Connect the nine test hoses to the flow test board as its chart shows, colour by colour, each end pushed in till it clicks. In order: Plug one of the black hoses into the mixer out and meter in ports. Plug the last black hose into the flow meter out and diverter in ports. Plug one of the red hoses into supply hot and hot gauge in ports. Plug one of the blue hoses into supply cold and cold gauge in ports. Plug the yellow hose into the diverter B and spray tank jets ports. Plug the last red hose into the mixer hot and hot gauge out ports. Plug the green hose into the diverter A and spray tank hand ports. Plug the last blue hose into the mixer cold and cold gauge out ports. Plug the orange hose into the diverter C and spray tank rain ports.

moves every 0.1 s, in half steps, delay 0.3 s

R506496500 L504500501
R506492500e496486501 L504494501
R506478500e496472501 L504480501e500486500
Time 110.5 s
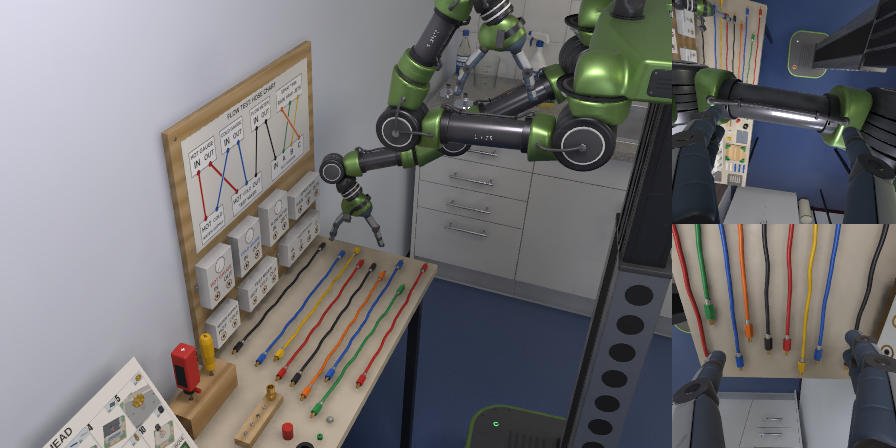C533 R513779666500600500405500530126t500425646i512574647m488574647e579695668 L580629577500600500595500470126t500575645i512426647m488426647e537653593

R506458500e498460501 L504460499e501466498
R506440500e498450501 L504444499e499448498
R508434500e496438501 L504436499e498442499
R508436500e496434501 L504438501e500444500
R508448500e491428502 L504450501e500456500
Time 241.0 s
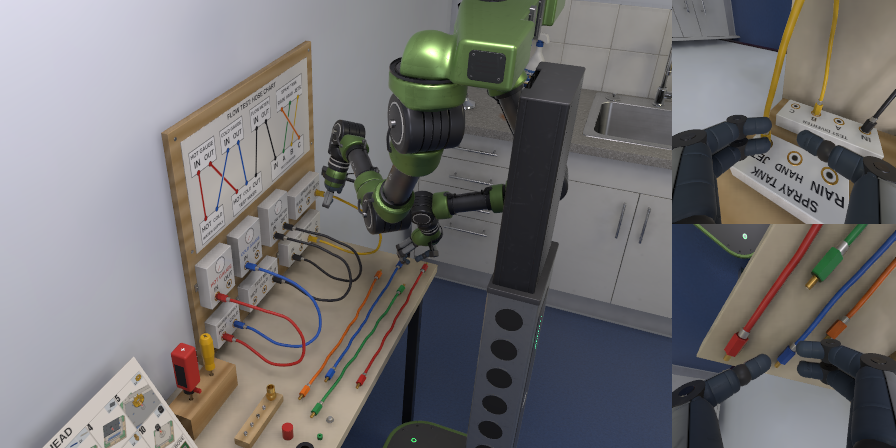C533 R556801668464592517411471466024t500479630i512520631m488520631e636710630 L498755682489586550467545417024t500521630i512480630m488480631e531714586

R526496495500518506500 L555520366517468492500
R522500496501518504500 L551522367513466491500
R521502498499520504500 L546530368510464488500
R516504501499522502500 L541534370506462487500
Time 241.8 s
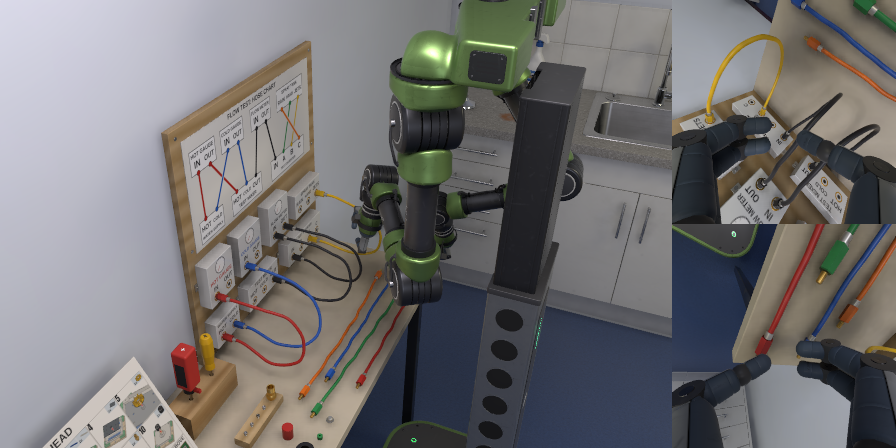C533 R564800667463589525407465486024t500479630i512520631m488520631e641706626 L515763639474578557505560420024t500521630i512480630m488480631e543724538

R503506505499522498500 L508558377485456487500
R503506505497522495500 L505558381482456489500
R501506504497522495500 L500560384482456491500
R498506506497524495500 L495560386482454491500
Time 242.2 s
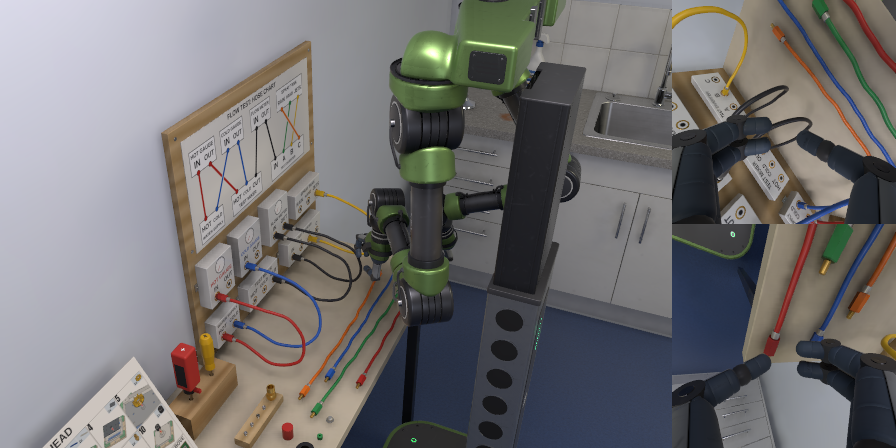C533 R565801668468590529406466499024t500479630i512520631m488520631e639707626 L517772617467583545529555421024t500521630i512480630m488480631e546722521

R496504505497524495500 L493558388482454491500
R498504506497522495500 L490556389479454492500
R496504505497522495500 L490556389479456492500
R498504506497522495500 L490556391479456494500
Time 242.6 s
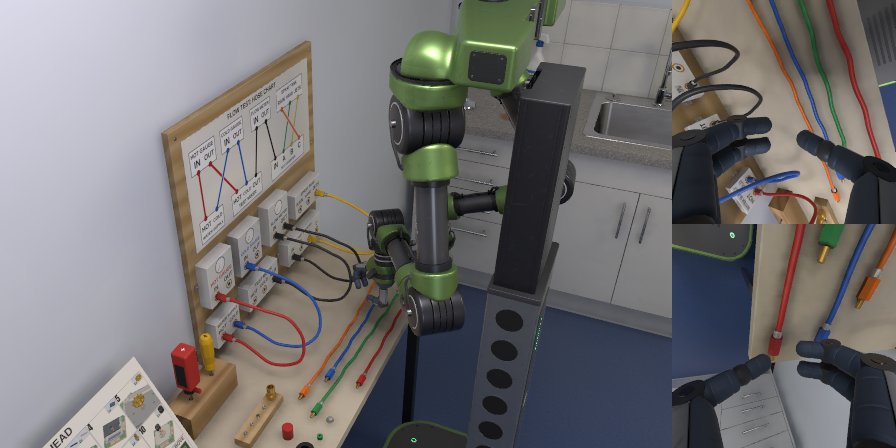C533 R565802669474591532406469513024t500479630i512520631m488520631e636709626 L516782598462589527552545427024t500521630i512480630m488480631e550719512

R498504506497522495500 L492558390481454495500
R498504506497522497500 L492558390481454495500
R500504506499522498500 L496560391485454494500
R501506504498522499500 L499560396487456494500
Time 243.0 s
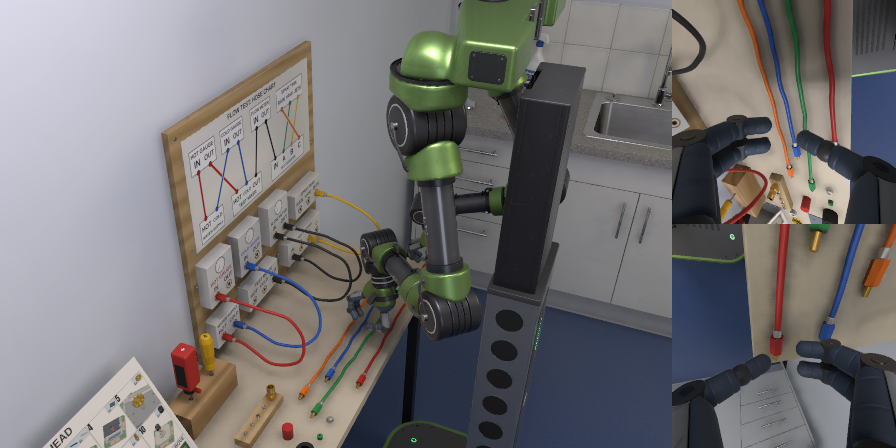C533 R565803670481592533407472525024t500479630i512520631m488520631e632711626 L515792578462592507571534439024t500521630i512480630m488480631e557716508

R501506502498518499500 L504550414491464495500
R501504502498512499500 L504536437492474498500
L504520464
R501502502500504500500 L501510484
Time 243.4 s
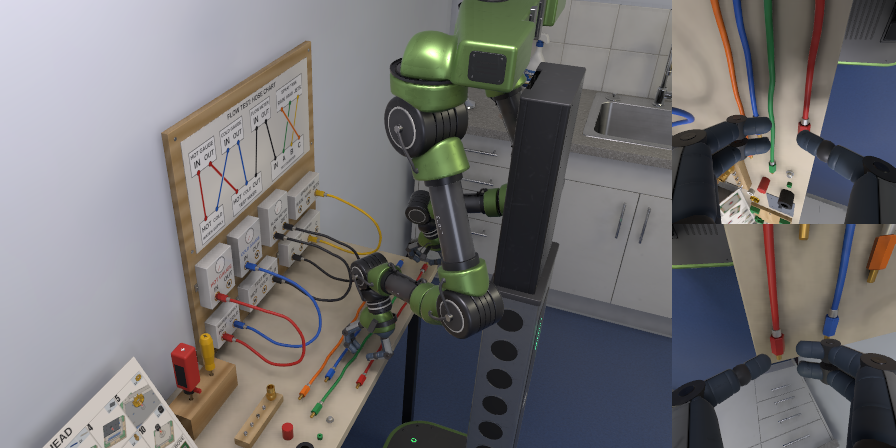C533 R565804671486593534411473537024t500479630i512520631m488520631e629713625 L514802561465593490586527456024t500521630i512480630m488480631e568715510

L499502496500498500500
R500500500
hold
hold
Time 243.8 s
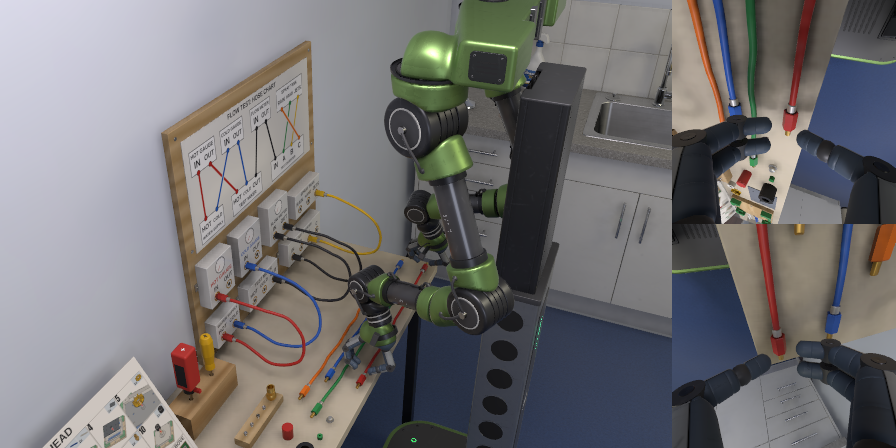C533 R566804671487593534412473540024t500479630i512520631m488520631e628713625 L514804556467593486588526461024t500521630i512480630m488480631e571714512

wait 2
R499500502 L497500503
hold
R499502502
hold
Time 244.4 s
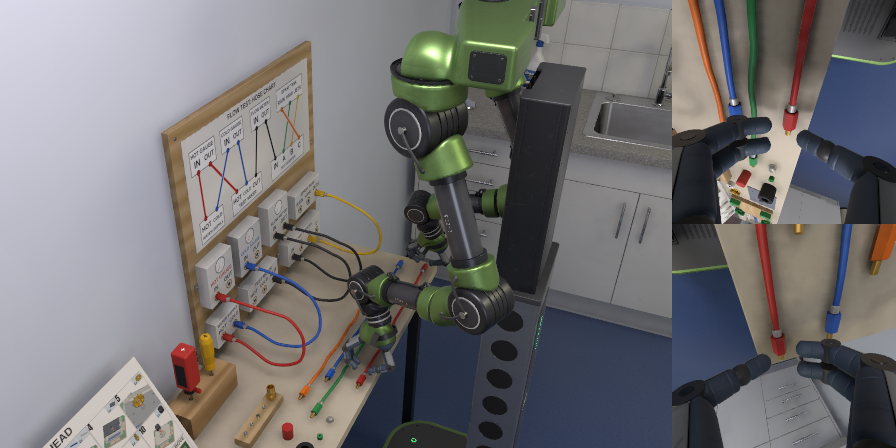C533 R566804671487593534412473540024t500479630i512520631m488520631e628713625 L514804556467593487588526461024t500521630i512480630m488480631e571714512

hold
hold
R499506502499500496500 L500508500499500498500
R499514502496498493500 L500516500497500495500
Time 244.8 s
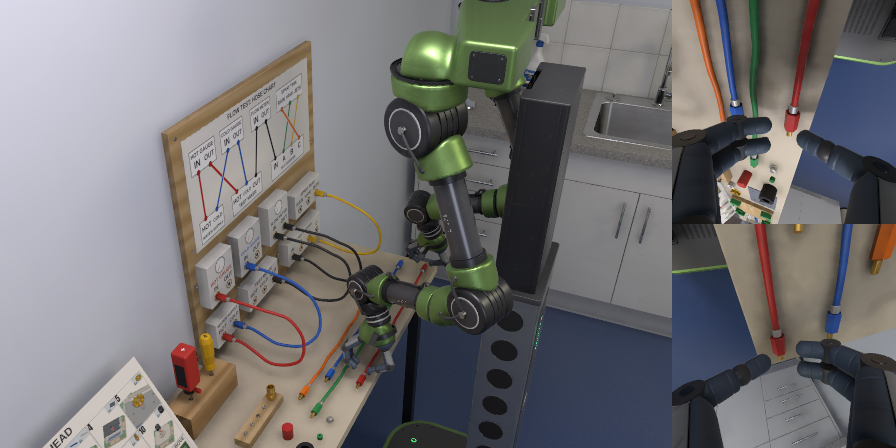C533 R566805671487593534412473540024t500479630i512520631m488520631e628713625 L514804556467593487588526461024t500521630i512480630m488480631e570714512

R497528503495498488500 L501528498495500490500
R497536503494498486500 L501536498494500486500
R496538501495500488500 L500538500495500488500
R498532501496500493500 L500532500
R500522500 L500522500499500498500
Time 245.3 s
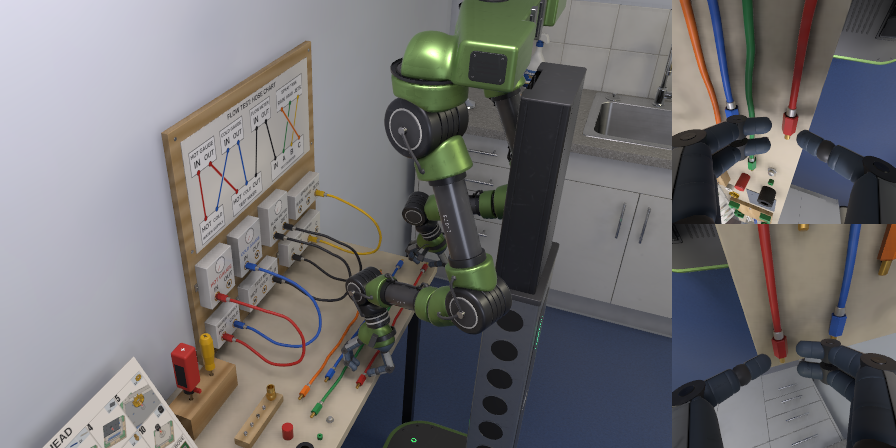C533 R566807671491594533411478539024t500479630i512520631m488520631e624715626 L514807556470594485589522461024t500521630i512480630m488480631e569716515

L500514500
hold
R500504500 L500506500t500501501
L499504502500500500500
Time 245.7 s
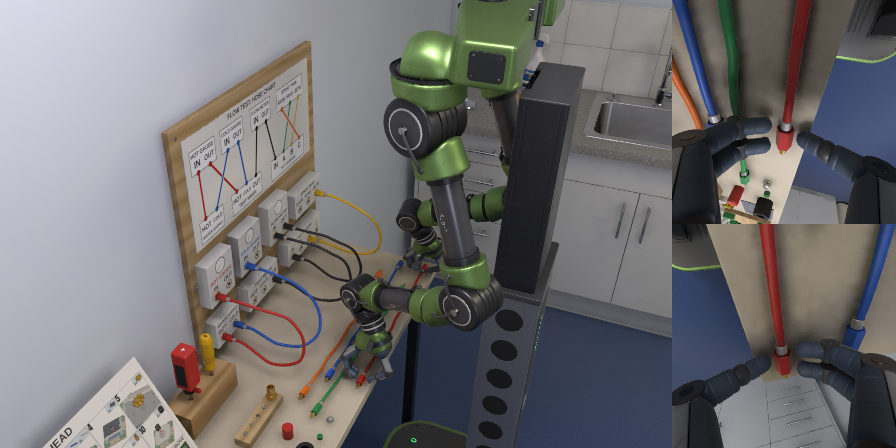C533 R565812671495595531410483540024t500479629i512520631m488520631e621717628 L514812556474595483590518460023t500520629i512480630m488480631e567717518

Lt500503502
R498504499t500498502 L498504501
Rt500497502
Rt500503501i500495500m500495500 Lt500497502i500505500m500505500
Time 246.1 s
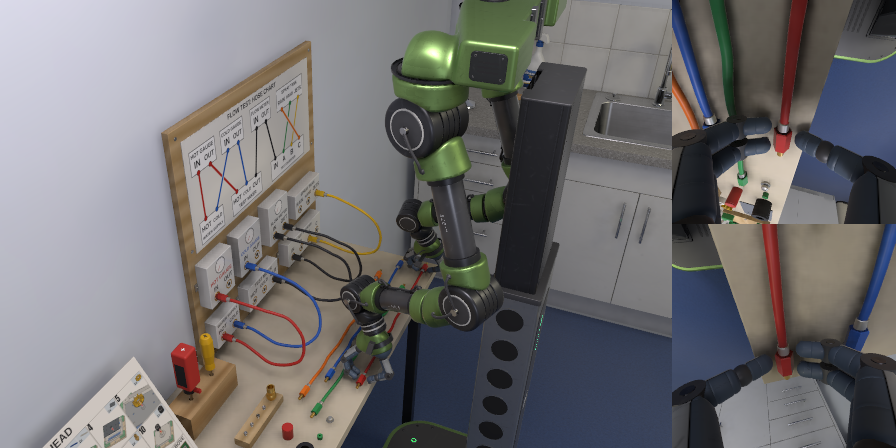C533 R566813671495595530410483540023t500480628i512520631m488520631e621717628 L515813556474595483590517460022t500519628i512480630m488480631e567717518

R500506500t500504501 L499506502
R498508499i500495500m500495500 L498508501m500505500
R498510501t500504501i500495500m500495500 L498510501t500497501i500505500m500505500
R498510501t500503502i500495500m500495500 L496510501t500497501i500505500m500499500
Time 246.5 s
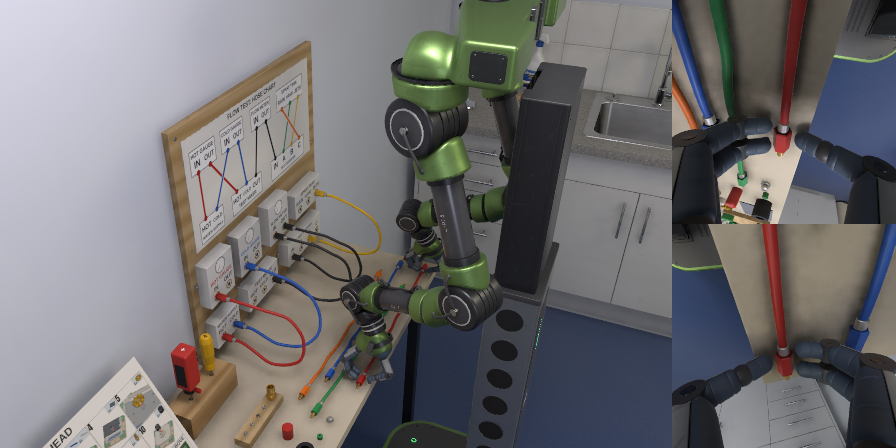C533 R566813671496595530410483540017t500483628i512517631m488517631e621717628 L515813556474595483590517460017t500517628i512483630m488483631e567717518

Rt500498501i500499499m500499499 L496512501t500502502m500499500
R498510501t500505497i500494496m500493496 Lt500499500i500502499m500504498
Rt500512492i500488493m500487492 L495510503t500491495i500508495m500511495
R498504501t500518488i500484491m500483490 L495506503t500484490i500514492m500516491
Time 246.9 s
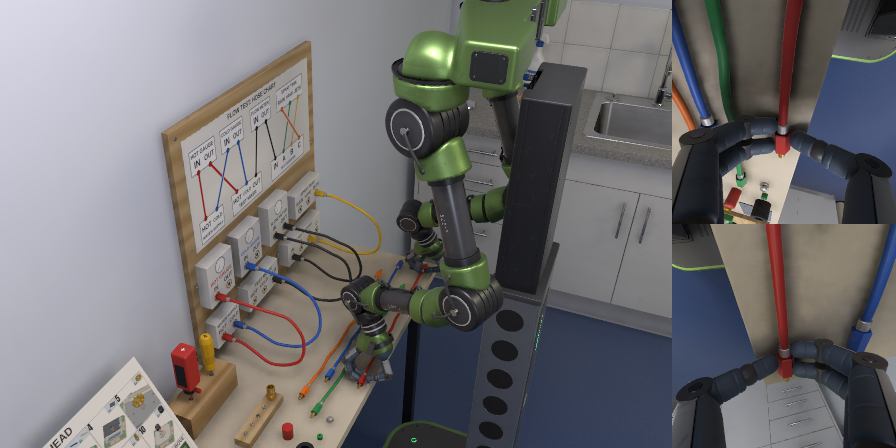C533 R566813671495595530410483540011t500486628i512514631m488515632e620717628 L515813556474595483590517460011t500513627i512486631m488484631e567717518

R498496501 L498498501t500483488i500515491m500517490
R499480498503498505500 L496480501503500505500t500484489i500515492m500516491
R497460495504498509500 L494458498504502509500
R497444482504494514500t500512493i500486492m500486491 L484436489504508514500t500489494i500513493m500514492
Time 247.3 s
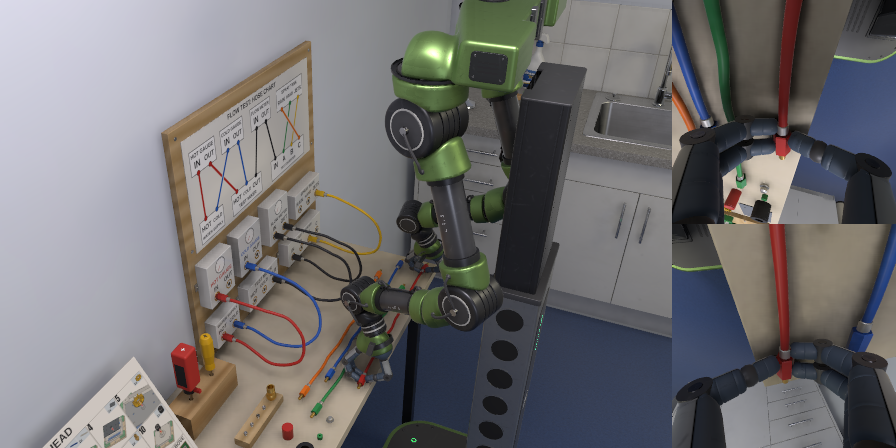C533 R566813671495595530410483540008t500488625i512513629m488514630e620717628 L515813556474595483590517460008t500512625i512487629m488486630e567718518

R491434464502488515500t500509495i500488493m500488493 L471420479504518514500t500491496i500511494m500512494
R484434441496480513500 L454408472503526511500
R473434421493474510500t500510494i500487493m500487492 L440402470500534508500t500489494i500513493m500513492
R464438407487470509500t500512493i500486492m500485492 L435402473496540505500t500487492i500514492m500515491
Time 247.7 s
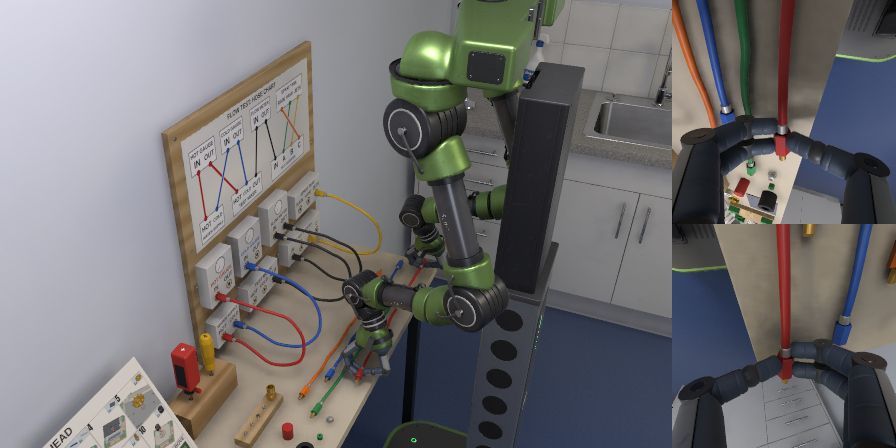C533 R564806669488594532410476537007t500490625i512513630m488514631e628714627 L512805555468594487587524457007t500510625i512487630m488486631e572715515

R457442394485470508500t500514491i500484491m500484490 L432404476495544503500t500485490i500516491m500517490
R456448385481470507500t500515490i500483490m500483489 L434410483493546502500i500516490
R456454377478470504500 L434414490493546502500
R455462373477470502500 L435422500494546500500
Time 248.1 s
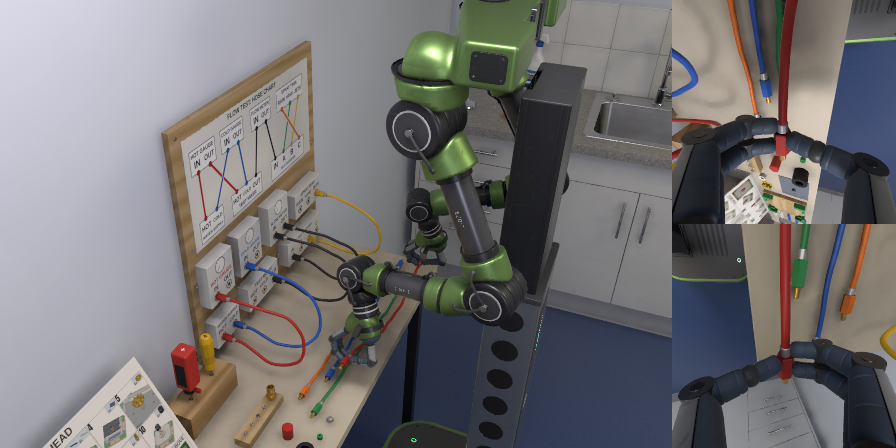C533 R559795654478594525407472524007t500490625i512513631m488514631e636711643 L502788550463593495575527440006t500510625i512487630m488486631e580713519

R454472370477472500500 L436428507494546500500
R446482370477474500500 L436436513494546500500
R436490374479476500500 L436442519494546500500t500488493i500514492m500515491
R423498382479478502500 L437448524494546498500t500490495i500512494m500513493
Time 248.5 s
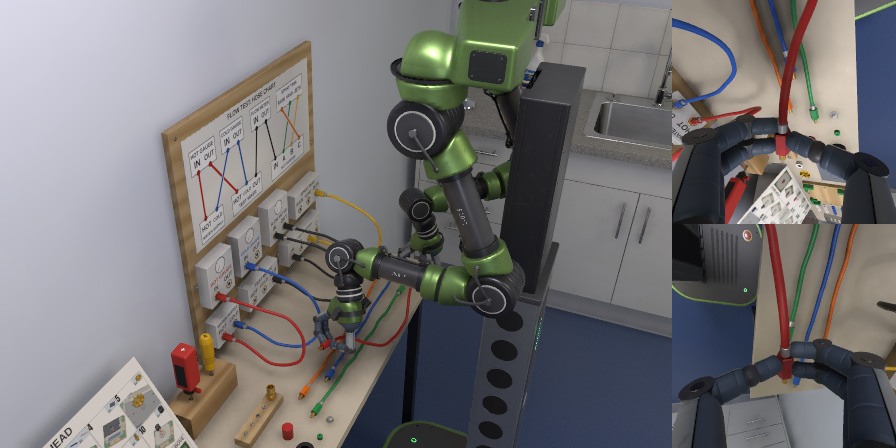C533 R552788634473596510404472511007t500490625i512513631m488514631e629714659 L491775550462593502556525421006t500510625i512487631m488486631e579715525

R412504394480478503500 L438454528494544498500
R398508406484480506500 L440460529494540498500i500512493
R388512420486482506500 L444464530494538498500
R379512436489482509500 L446470528494534498500
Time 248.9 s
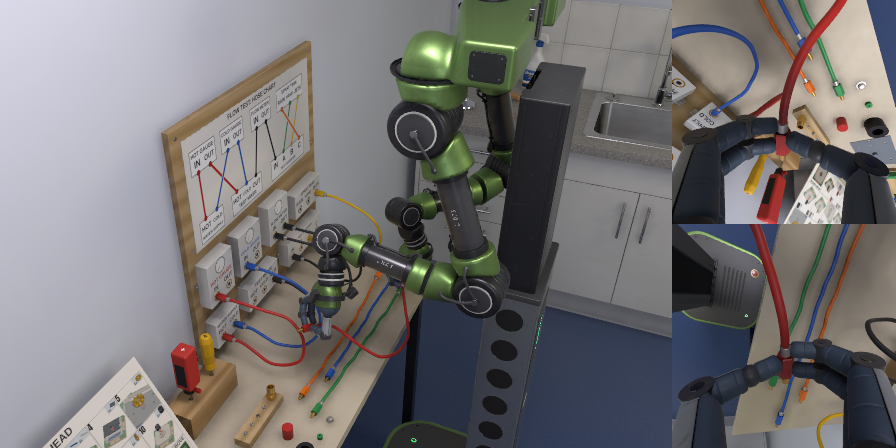C533 R540787614472596495404472501007t500490625i512513631m488514631e613720658 L481766554464593509533521408006t500511626i512487631m488487631e572718530

R372512453490482512500 L449474527496532499500
R368512468494480515500 L451476527496530499500
R366512480498480516500 L453478526497530497500
R365510493501478517500 L455480527495528496500
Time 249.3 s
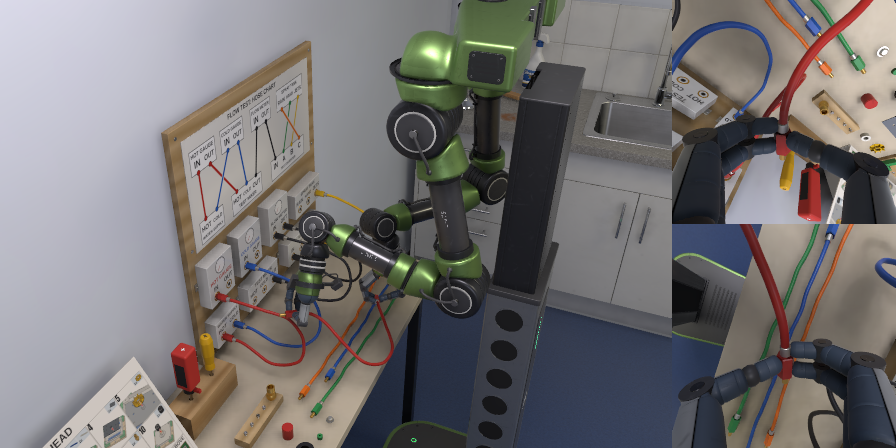C533 R520789602469594486406468493007t500490625i512513631m488514631e596724649 L471760559468594513514518403006t500511626i512487631m488487631e563721534

R363508505503474518500 L455484527495528496500
R365508515505470518500 L453484526495526496500
R369508523510464517500 L454486524495526496500
R380508528514460516500 L454486522495524496500
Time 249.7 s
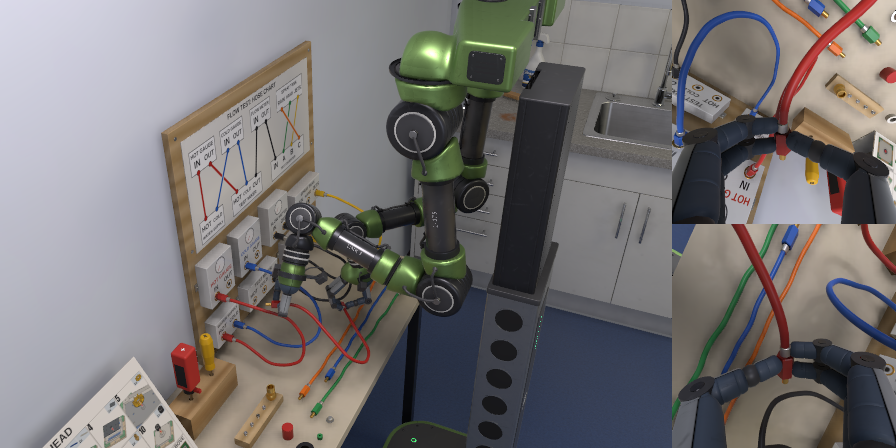C533 R497791599463591481411459481007t500490625i512513631m488514631e580724641 L463757563472595515497515401006t500511626i512487631m488487631e555723538

R394506530516458515500 L459488521497524497500
R409506526517458513500 L461490520496522499500
R424506524518456511500 L465492519496520499500
R438506520520456510500 L468492518496518499500
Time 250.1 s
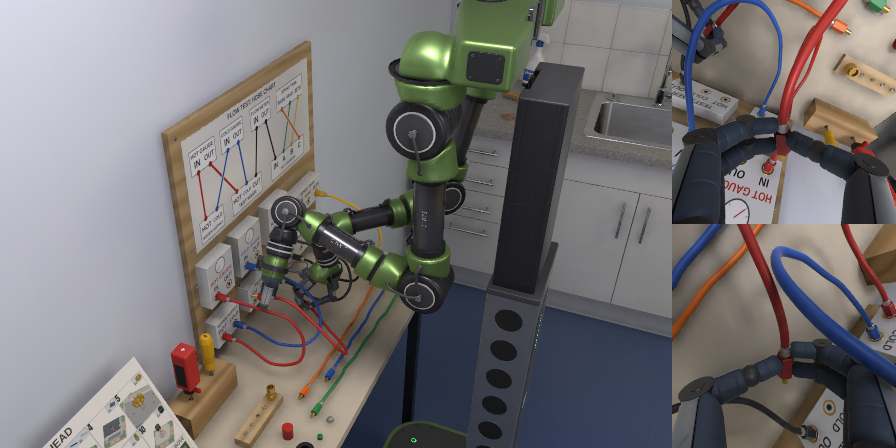C533 R475793604459589477421454460007t500490625i512513631m488514631e565721636 L455755567477596516483513402006t500511626i512487631m488487631e546724542

R450506515521456506500 L470494516496516499500
R460506509521456506500 L472494517498516499500
R467506505520454504500 L475496516499514498500
R475508501520456504500t500514491i500484490m500484490 L477496514499514498500
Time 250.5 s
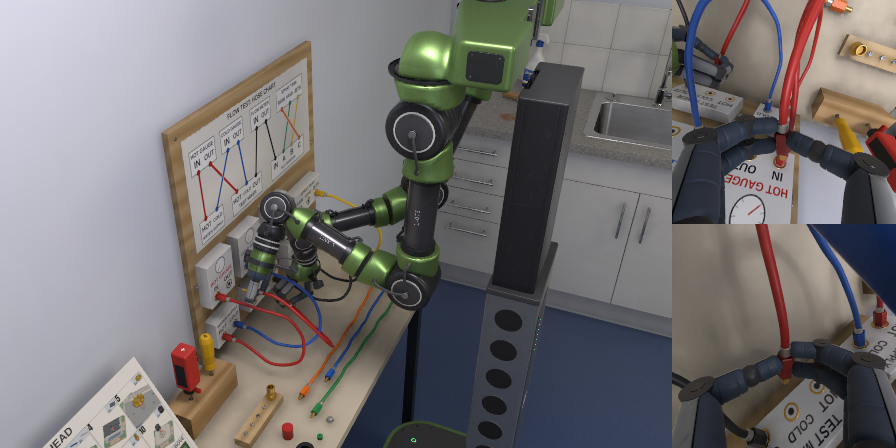C533 R463795607461589476437455436007t500490625i512513631m488514631e555718634 L449754570480597517473511404006t500511626i512487631m488487631e540724544

R480506496518458501500t500511495i500487493m500487493 L478496512498512499500
R487506496516464501500t500510495i500488493 L482496512498512499500
R491502495512472501500 L487498509
R497502497508482500500i500487493 L494498507
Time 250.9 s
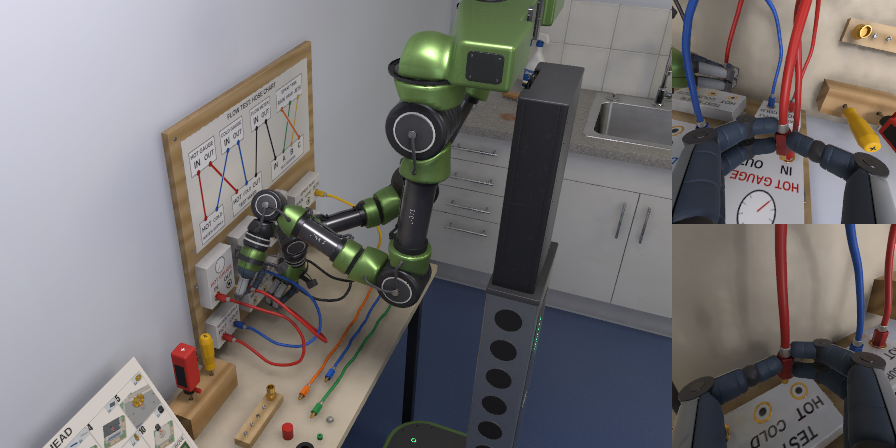C533 R458796608466591477457463418007t500490625i512513631m488514631e549715632 L444754573483597517465510407006t500511626i512487631m488487631e536724546

L499498504500502500500
hold
hold
hold
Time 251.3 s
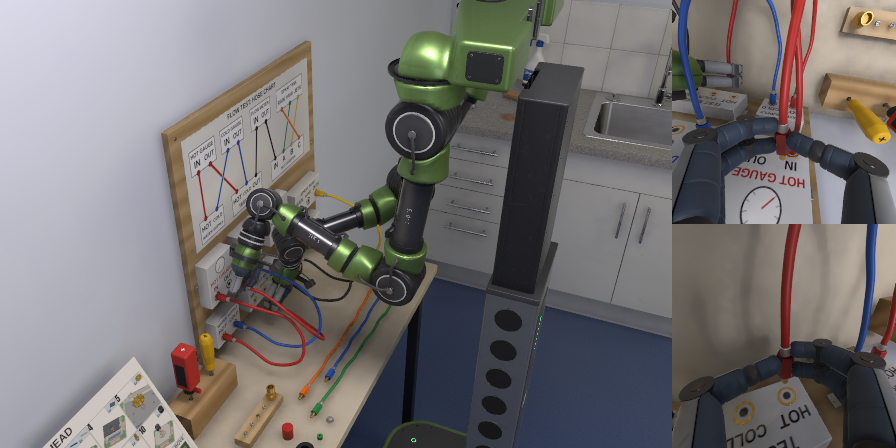C533 R457797607469592478468468411007t500489626i512513631m488513631e547714630 L442754574484597517462510408006t500511626i512487631m488487631e534724547

hold
hold
R503496503 L506498502
hold
hold
R504498501
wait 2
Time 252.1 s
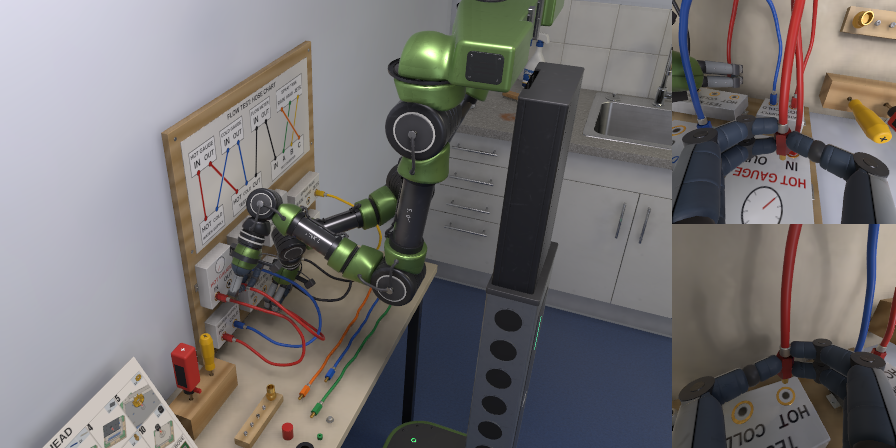C533 R457797607469592478468468411007t500489626i512513631m488513631e547714630 L443754574484597517461510408006t500511626i512487631m488487631e534724547

R490498507500498500500
R475496514499496498500
R466496517
R468496516
R471498515
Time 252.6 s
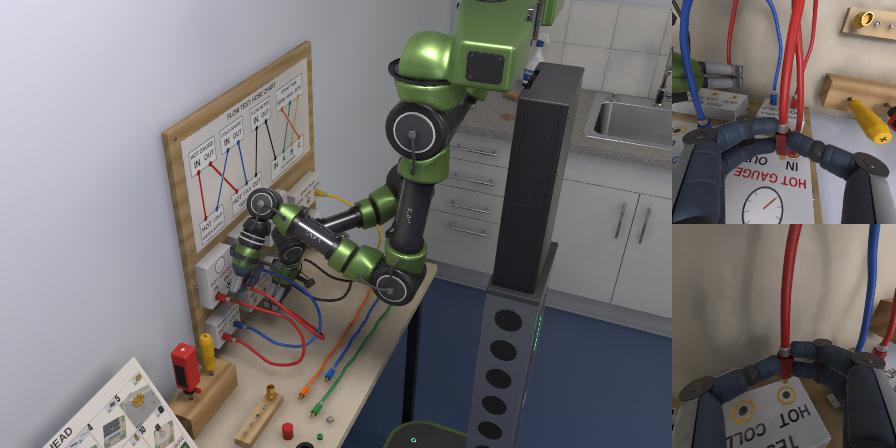C533 R455797608469592477469468411007t500489626i512513631m488513631e546713630 L443754574484597517461510408006t500511626i512487631m488487631e534724547

R476498512
R485498508
hold
Rt500512493i500486491m500485491
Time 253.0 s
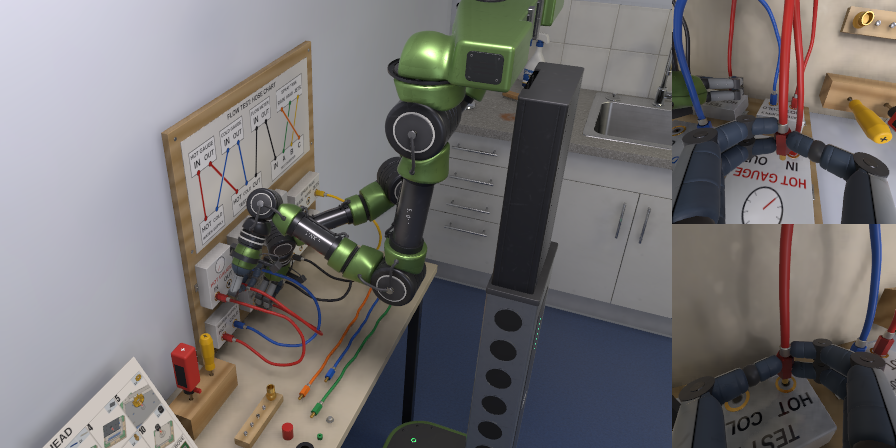C533 R450797610470593477469467411007t500489626i512513631m488513631e540710630 L443754574484597517461510408006t500511626i512487631m488487631e534724547

Rt500514491i500484490m500484490
R499498504t500516490i500483489m500482489
hold
R494496507
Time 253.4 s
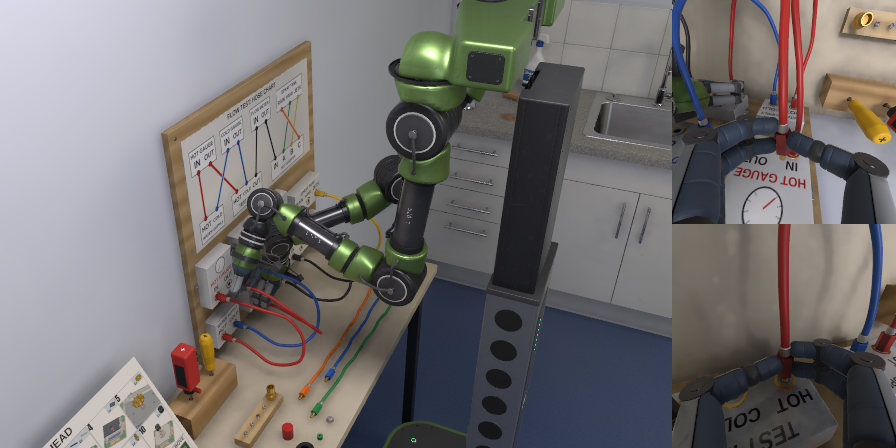C533 R449796610470593477470468410007t500490626i512513631m488513632e538709630 L443754574484597517461510408006t500511626i512487631m488487631e534724547

R485496508
R476496512
R469494514 L502498501
R471494515
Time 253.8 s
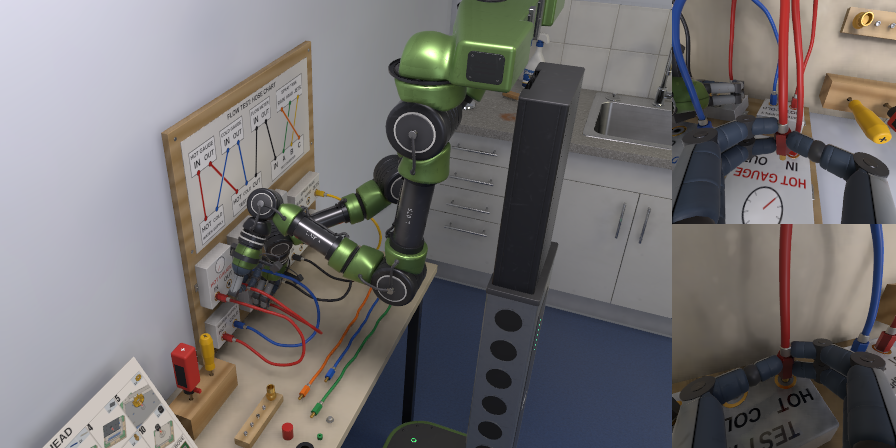C533 R449797611470593477470468410006t500490625i512513631m488514632e538709630 L443754574484597517461510408006t500511626i512487631m488487631e534724547

hold
R488496505
R502496499
R509498496
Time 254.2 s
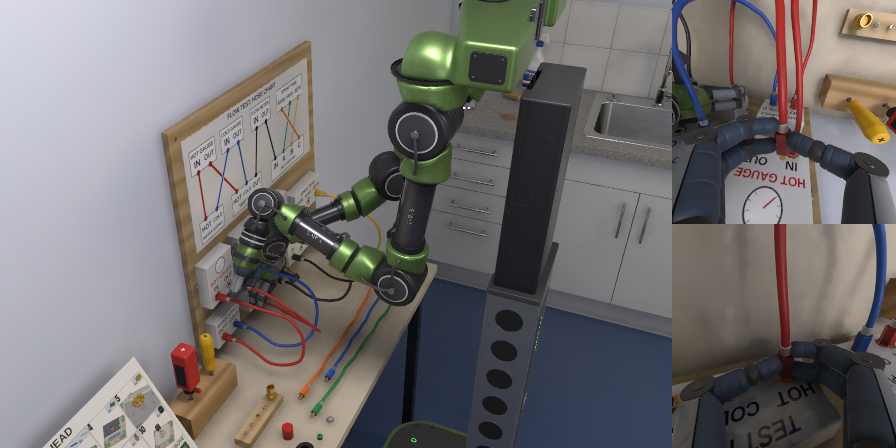C533 R446797612471593477470468410006t500490625i512513631m488514632e534706630 L443753573483597518461510408006t500511626i512487631m488487631e534724547

R511498497
hold
hold
Rt500514491i500484490m500483489
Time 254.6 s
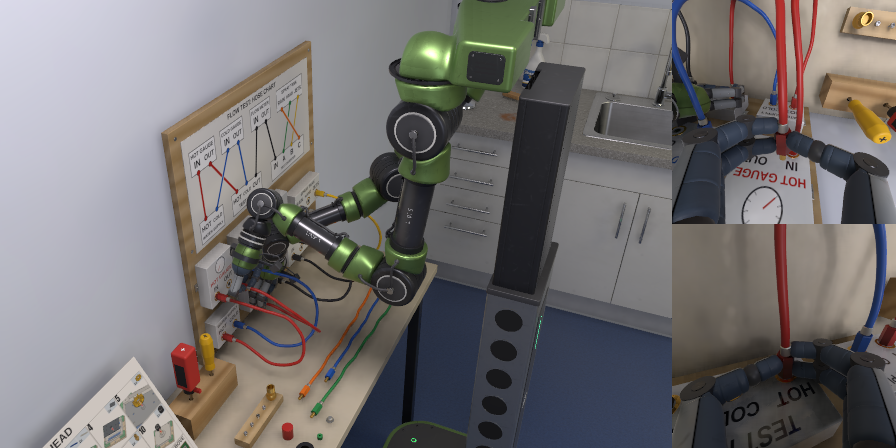C533 R447797612470592477469468411006t500490626i512513631m488514632e536708630 L442754574484597517461510408006t500511626i512487631m488487631e534724547

Rt500516489i500482489m500482488
Rt500515489
R506498500t500510493i500488492m500487491
R504498499t500499500i500498497m500498496
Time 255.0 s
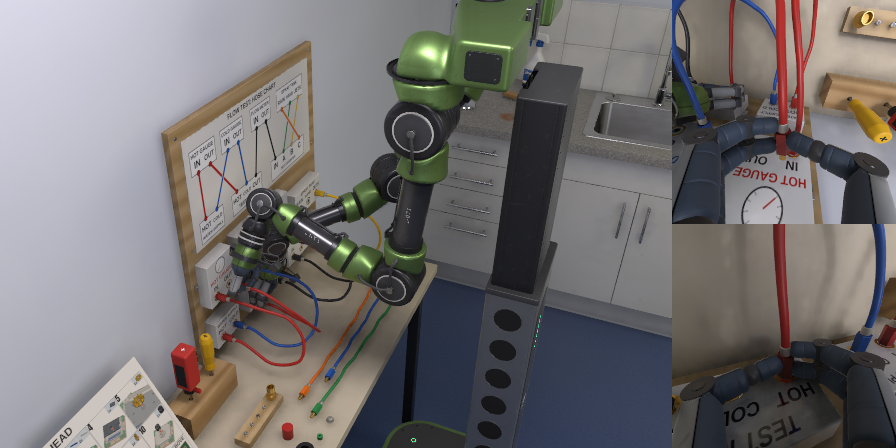C533 R447797612470592477469467411006t500490626i512513631m488514632e536708630 L443754574484597517461510408006t500511626i512487631m488487631e534724547

Rt500490503i500506499m500506498
Rt500489504i500507499m500507499
R506492502t500489504i500508500m500507500
R507484504t500494502i500504500m500504500
R517472507498502499500t500499500i500501500m500501500 L501498502
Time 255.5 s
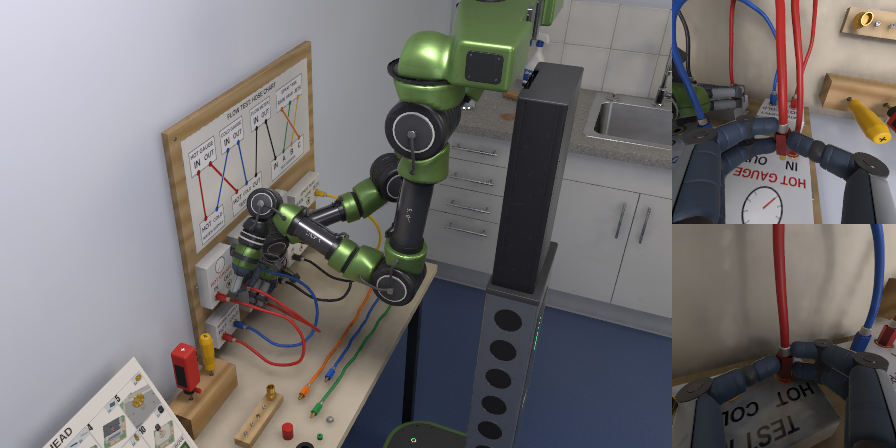C533 R447796611470593477469468410017t500483628i512517630m488517630e536708630 L443754574484597517461510408006t500511626i512487631m488487631e534724547

R527464506496506501500t500501500 L503498505
R533468501492514500500 L504496507498502499500
R532476497487522501500 L506496508498502501500
R526488495481530501500 L505496510498502501500
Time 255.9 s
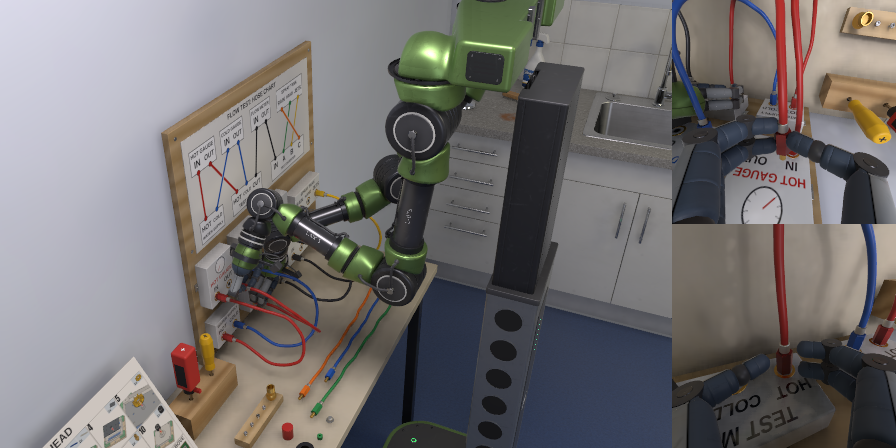C533 R449793612470592476468467411025t500478629i512520630m488521630e540711631 L443754574484597517461510408006t500511626i512487631m488487631e534724547

R520494497479538500500 L505498510498502501500
R512494501479542502500 L504498509
R509492505480544503500 L504500509498502501500
R510486509482546503500 L504500509
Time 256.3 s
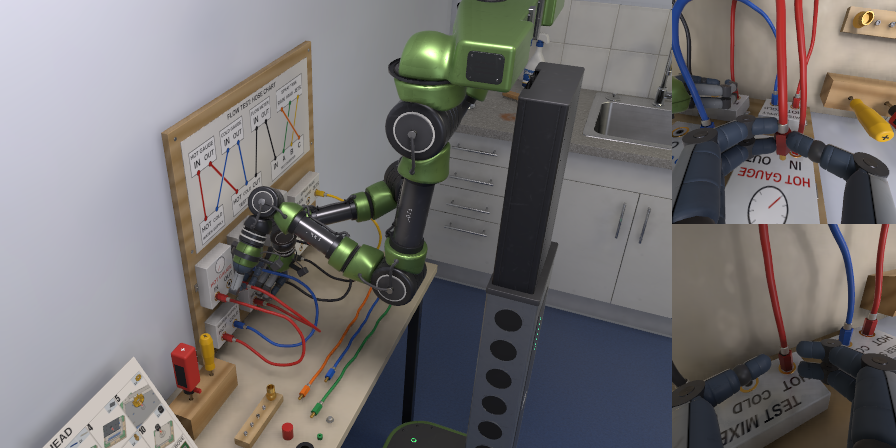C533 R453790611466590473455459420025t500479630i512520630m488520630e546714633 L443753575483597516460509409006t500511626i512487631m488487631e534724547

R512482510482546503500 L504500509498502501500
R513476512484546504500 L504500509
R515470513484546504500 L504500509498504501500
R516462515484546504500 L505502510
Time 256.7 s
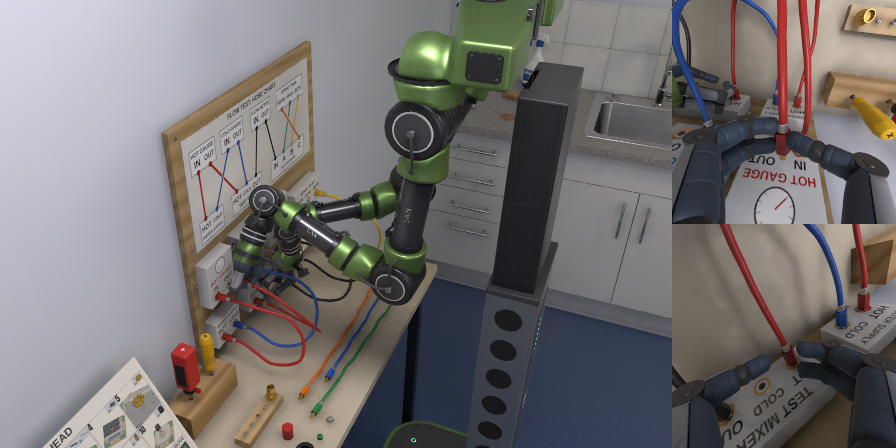C533 R454788612457586474437451440025t500479630i512520630m488520630e550716635 L443754577483597515459507409006t500511626i512487631m488487631e534724548

R520452516482544503500 L505502510
R525434515484540506500 L505506512498504501500
R530418513486534506500 L506510514498504501500
R531402507491516510500 L508514515498506501500
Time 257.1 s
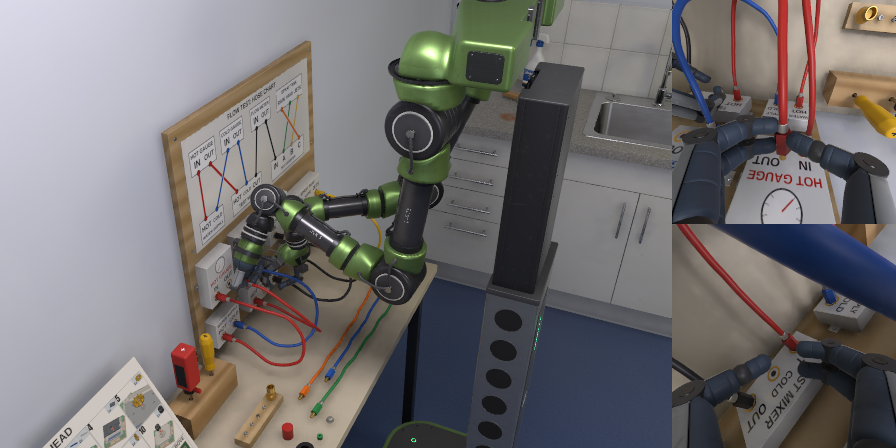C533 R456782614449583479425445463025t500479630i512520630m488520630e556719637 L443754578483597515458506410006t500511626i512487631m488487631e534724548

R529396502497498510500 L509518513496506501500
R525406499505478512500 L509520511495506503500
R520424495512466510500 L508520509
R520448495516458509500 L507518506496504501500
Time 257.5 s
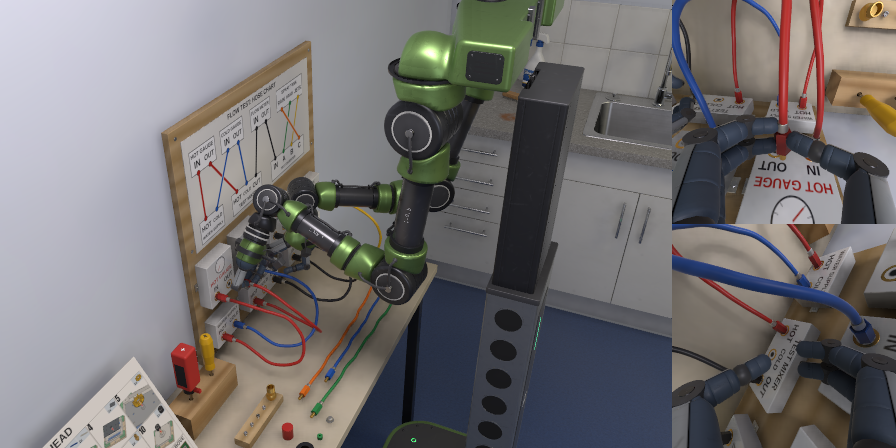C533 R461767616442579481424439476025t500479630i512520630m488520630e564721639 L444756580483598513455504411006t500511626i512487631m488487631e534724548

R521462498519456507500 L507516504496502501500
R529478506519456505500 L507516504496502501500
R534490514522460504500 L510516503496502501500
R533498516518470503500 L508512502496502501500
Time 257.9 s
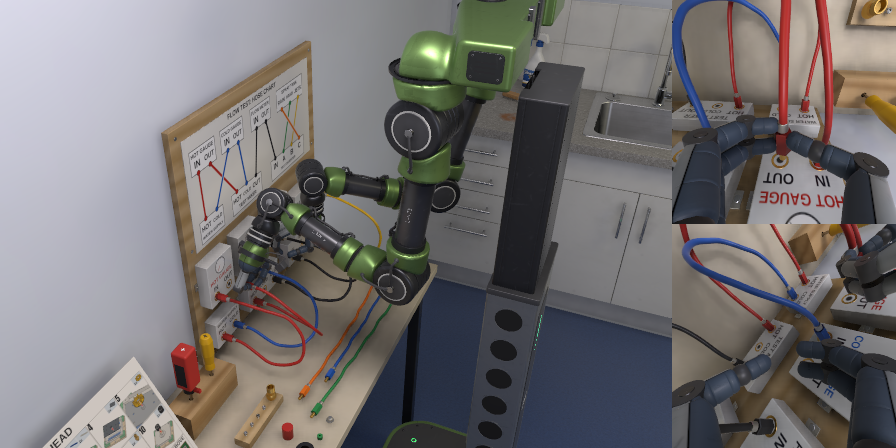C533 R464757615443578474435438456025t500479630i512520630m488520630e566722639 L445760582482598511453502412006t500511626i512487631m488487631e535724547

R525500513514480502500 L508510500496502501500
R517502507
hold
hold
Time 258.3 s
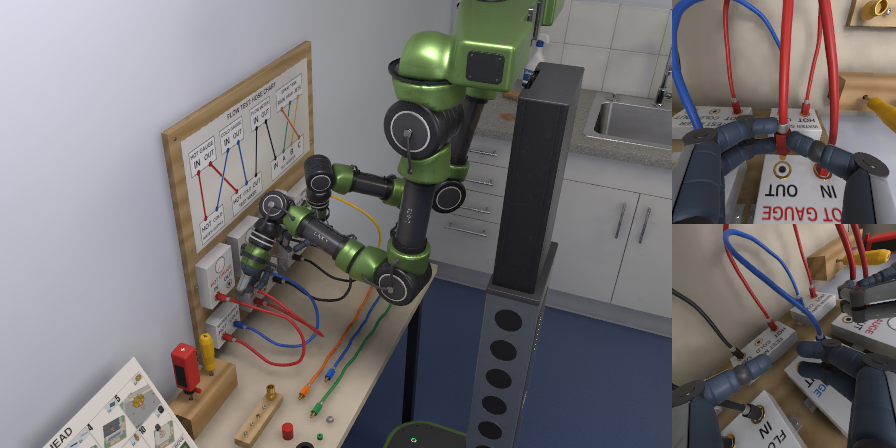C533 R469756617447580472446443438025t500479630i512520630m488520630e571723640 L446762582482598509452499412006t500511626i512487631m488487631e536724547

hold
hold
hold
R504498501 L486496506499500498500
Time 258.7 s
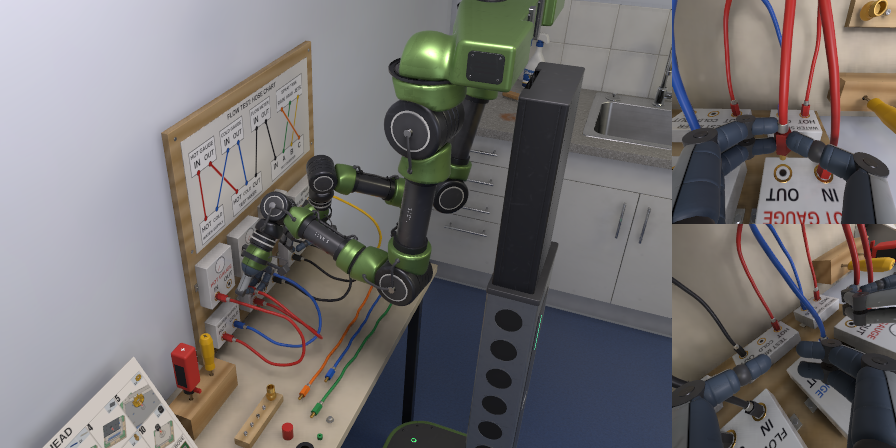C533 R470756618447580472447444436025t500479630i512520630m488520630e571723640 L446763582482598508452499412006t500511626i512487631m488487631e536724547

L469496514497498495500
L460496518497498495500
L462496516
L469498514
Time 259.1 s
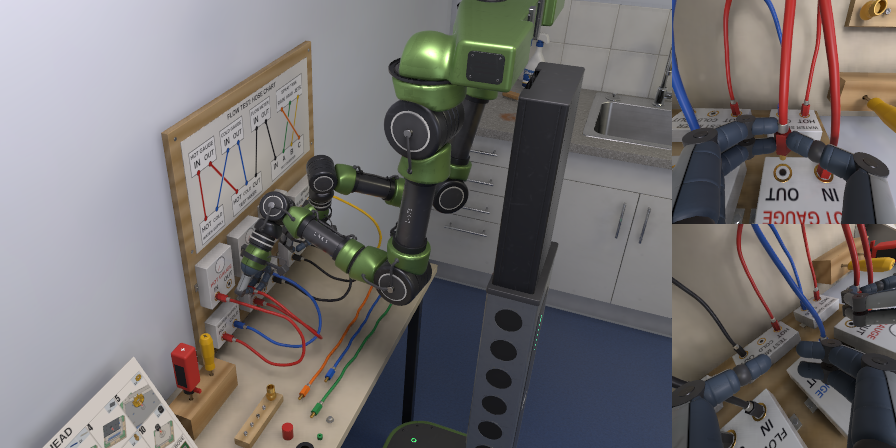C533 R470756618447580472447444436025t500479630i512520630m488520630e571723640 L444763583483598508452499412006t500511626i512487631m488487631e534724549

L476496512
L485498508
hold
Lt500487493i500514492m500515491
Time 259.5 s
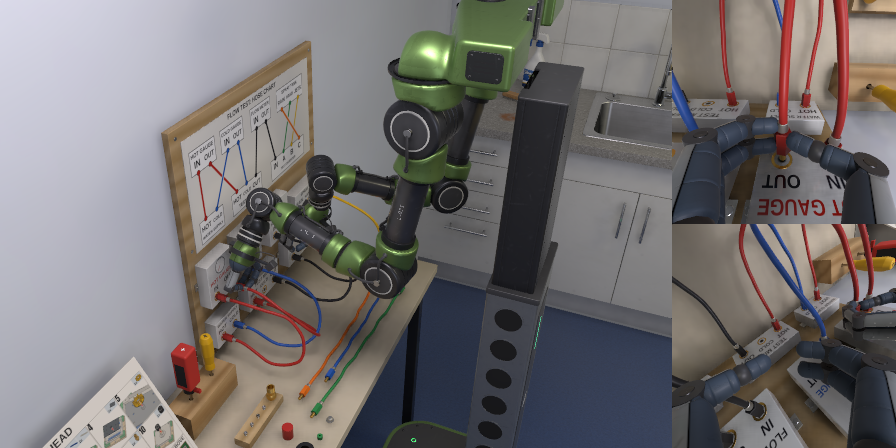C533 R469756618447580472447444436025t500479630i512520630m488520630e571723640 L438763585485599507453499412006t500510626i512487631m488487631e528723552

Lt500486491i500515491m500516490
Lt500484489i500517489m500518488
R500500500
L493496504
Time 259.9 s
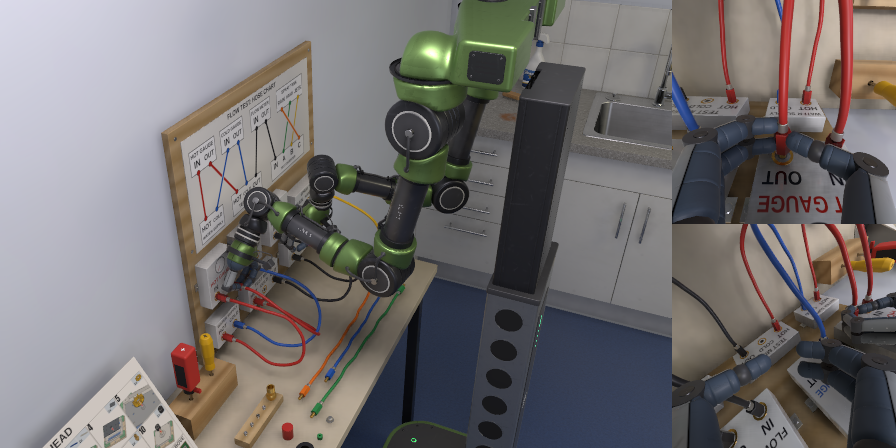C533 R470756618447580472447444436025t500479630i512520630m488520630e571723640 L438763586485599507453499412006t500510626i512487631m488486632e527723553

L485496508
L476494512
L471494515
L471494515
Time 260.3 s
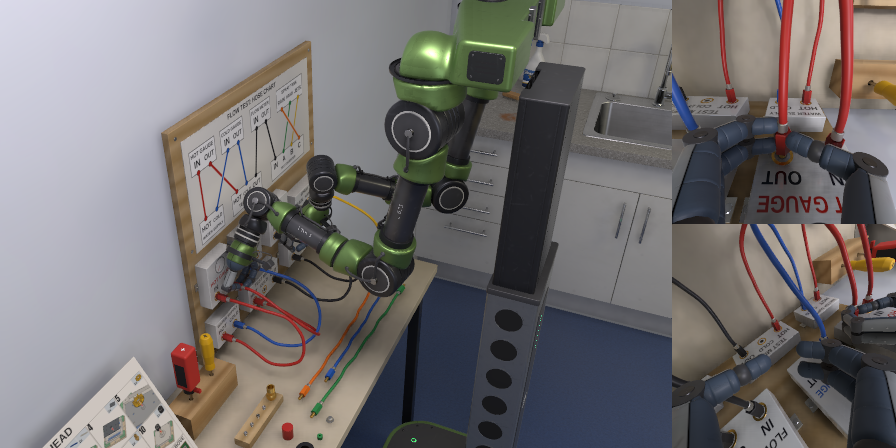C533 R470756618447580472447444436025t500479630i512520630m488520630e571723640 L437763586484599507453498412006t500510626i512487631m488486632e526723553

L473494513
L488496507
L502496499
L509496496
